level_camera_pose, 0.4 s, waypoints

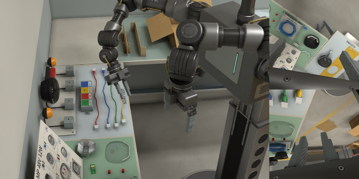R -33 1242 1532, 39 77 -51, 80 0 60, 28. L 142 859 952, 0 100 0, 48 0 -87, 110. Base. Camera 1397, 1 62 79, 100 -1 0
R492810633539577449580500560028 L536715488500600500548500413110 B500500500

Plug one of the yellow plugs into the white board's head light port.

R488836634508571430599500512028
